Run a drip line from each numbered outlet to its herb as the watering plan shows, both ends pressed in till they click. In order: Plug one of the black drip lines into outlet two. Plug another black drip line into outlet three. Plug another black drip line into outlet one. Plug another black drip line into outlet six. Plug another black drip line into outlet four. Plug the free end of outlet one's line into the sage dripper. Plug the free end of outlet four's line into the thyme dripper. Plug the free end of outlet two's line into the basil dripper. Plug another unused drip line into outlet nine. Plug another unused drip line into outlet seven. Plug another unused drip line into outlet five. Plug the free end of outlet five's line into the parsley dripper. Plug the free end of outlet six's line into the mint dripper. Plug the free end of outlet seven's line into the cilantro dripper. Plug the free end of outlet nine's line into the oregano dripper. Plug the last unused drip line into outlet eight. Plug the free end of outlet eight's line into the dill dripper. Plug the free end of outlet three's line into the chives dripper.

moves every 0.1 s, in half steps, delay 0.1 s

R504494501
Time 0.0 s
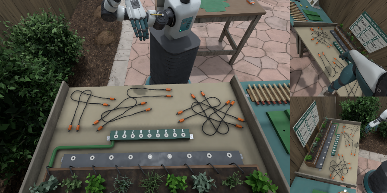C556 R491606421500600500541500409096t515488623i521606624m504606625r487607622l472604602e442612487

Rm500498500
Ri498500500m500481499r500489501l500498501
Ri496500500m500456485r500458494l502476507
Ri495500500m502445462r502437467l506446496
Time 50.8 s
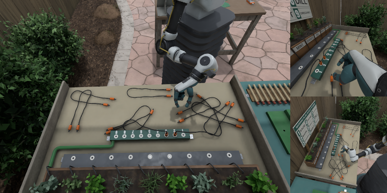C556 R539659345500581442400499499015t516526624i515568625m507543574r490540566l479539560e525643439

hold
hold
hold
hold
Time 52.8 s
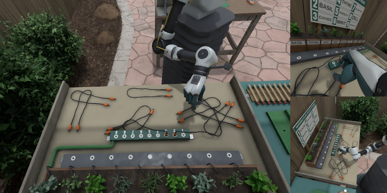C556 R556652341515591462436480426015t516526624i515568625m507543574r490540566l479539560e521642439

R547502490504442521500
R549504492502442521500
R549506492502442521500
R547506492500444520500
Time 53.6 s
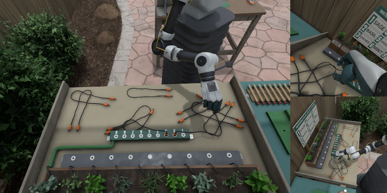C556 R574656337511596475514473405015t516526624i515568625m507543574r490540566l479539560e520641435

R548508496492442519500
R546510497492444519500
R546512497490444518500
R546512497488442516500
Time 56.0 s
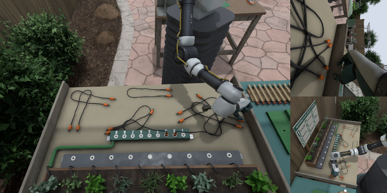C556 R616673337564570469546498589015t516526624i515568625m507543574r490540566l479539560e548630402

R505532505495488497500
R501526504
R499514504
hold
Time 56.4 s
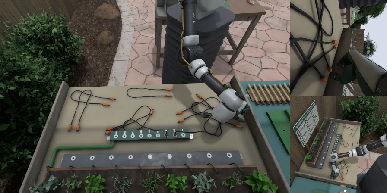C556 R618679338570567473535501594015t516526624i515568625m507543574r490540566l479539560e552628400

R500498502
hold
hold
R500506502
R500514502
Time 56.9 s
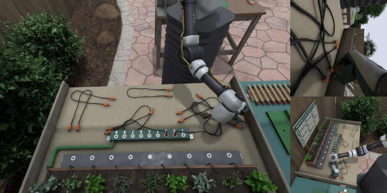C556 R617680338569567473536501593015t516526624i515568625m507543574r490540566l479539560e553628400

R500520500500502500500
R500522500t499504500i500495500
R502518502
R502512502i500495500
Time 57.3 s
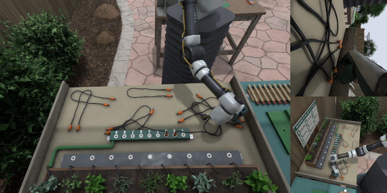C556 R617684337569567473536501593014t515526624i515567625m507543574r490540566l479539560e554627399

Rt500504500i501494500
Ri501495500
Rt500503501i501494500
Rt500504500i501493499
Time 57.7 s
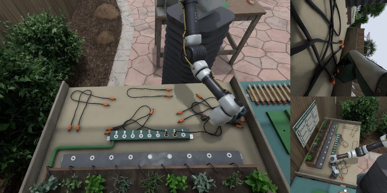C556 R617686337569567473536501593006t515531624i515562626m507543574r490540566l479539560e556626398

Rt500504500i501492499
Rt500502499i501495499
Rt500506498i501492497m500500499r500500499l500500499
Rt501510497i502488496m500500497r500500497l501500497
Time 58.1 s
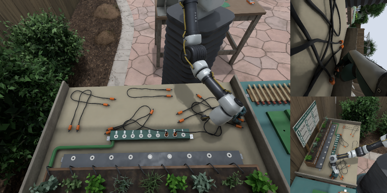C556 R617686337569567473536500593004t515533625i515560627m507543574r490540566l479539560e556626398

Ri502489496
R498492502t501513496i502485495m500500497r500500497
R498478502t502515495i503483494m500500497r500500497l500500498
R498462500502506500500t501513496i502486495m500500497l500500498
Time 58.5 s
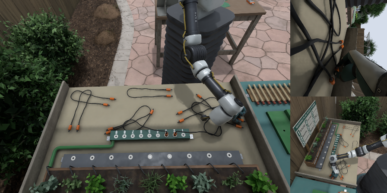C556 R617686337569567473536501593002t515534624i516558626m507544571r490540563l479539557e555627398

R498452500505514503500t501509497i502491497m500500497r500500497l500500498
R495456497511526504500t500507498i501492498m500500497r500500497l501501498
R490470492517538506500m500500497l500501498
R486478487521548507500t501508498m500500497r500501498
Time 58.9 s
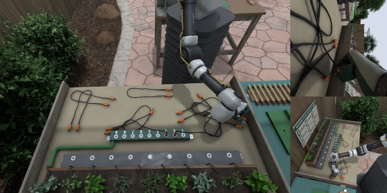C556 R617678336565569469545498589003t515533624i516558626m507544568r490540560l479540554e550629401

R485478485523554507500m500501498l500501499
R483476486523554505500
R481476486524556503500r500501499
R480476488522556503500
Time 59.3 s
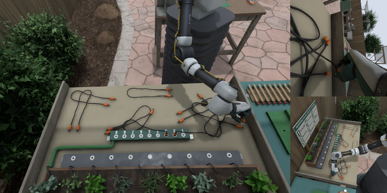C556 R613675333549578460573488567003t515533624i516558626m507545565r490541558l479541553e543632406

R478478487522558501500
R476478487523558499500t501509498
R474478486521558496500
R472478486522558494500t501508498
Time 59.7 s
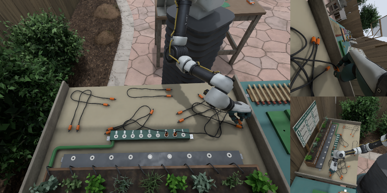C556 R607671329532585458593481531003t515533624i516558626m507545565r490542558l479541552e537635411

R470478487520558492500t501510497i501491496r499501499
R468478487521558490500t501511497i502489496m500500499l500500499
R468480489519558490500t501510497i501491497
R466480489519558488500t502511497i502490497r500501499
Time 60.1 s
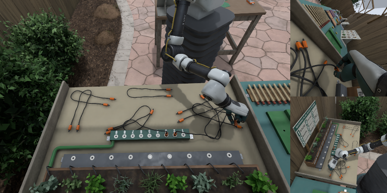C556 R601668326519590461596475490003t515533625i516558626m507545565r490542557l479541552e532637416

R466480489517558485500t502513496i502488496m500500499
R464480488515558485500t502514495i502486495
R461480490515556485500t502516495i502485495
R461480490514558483500i503484494l500501499
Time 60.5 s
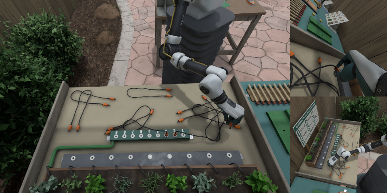C556 R593664323513593466581470450003t515533624i516558626m507545563r490543556l478541551e530638420

R459482489514558483500t502516495r500500499
R459484491512558480500
R459484491510558480500
R459486493508558479500
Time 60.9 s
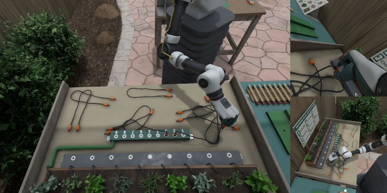C556 R585661321513595470551468420003t515533624i516557626m507545563r490543556l478542551e528639423

R459486493507558479500
R458486495505558478500
R458488495505558478500
R458488495503558478500
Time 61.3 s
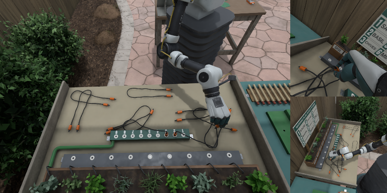C556 R576659319515594469511467406003t515533624i516557626m507545563r490543556l478542551e527640425

R458490495501558478500
R460490498498558479500
R459492500497558477500
R459490500495558476500
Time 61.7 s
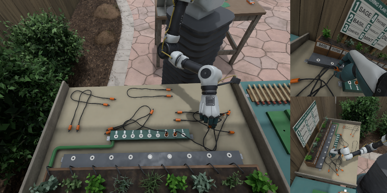C556 R568657318517592464469470410003t515533624i516557626m507545563r490543556l478542551e529640426

R459492500494558478500
R461492500492556478500
R463494500490558478500
R463496502490556478500t504516495i502486495
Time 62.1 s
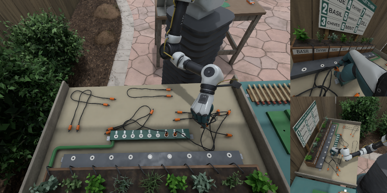C556 R559655317515587454432475431003t515533624i516557626m507545563r490543556l478542551e531641425

R465496503490556479500
R463498502490558479500
R465500503488558479500
R466500505488558481500
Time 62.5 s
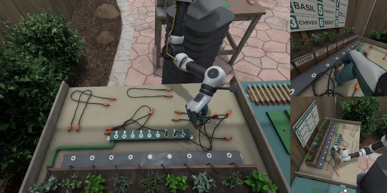C556 R551655317507582443408483464003t515533624i516558626m507545563r490543556l478542551e536641423

R468500505488556481500t503515495i501488495m500500499
R470508506487552483500t503516495i501486495
R472524504489546485500t503512497i501491497
R481542504492534490500t503508498i501494498
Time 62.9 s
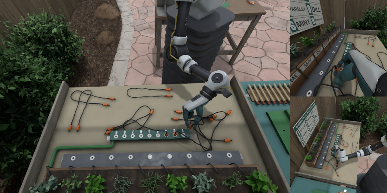C556 R544656317495576436400495503003t516533624i516558626m507545563r490543556l478542551e540640419

R491556502t502508498i501493498m500500501r500500501l501499501
R499556504m500500502
R501544504
R502526502
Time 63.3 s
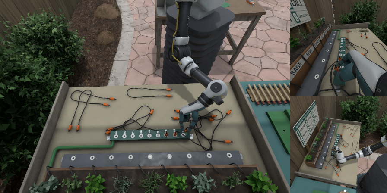C556 R541667317488574434402500518003t517533625i516559626m507545563r490543556l478541551e543640418

R502510502
hold
hold
Rt500507498r500499501l500500501
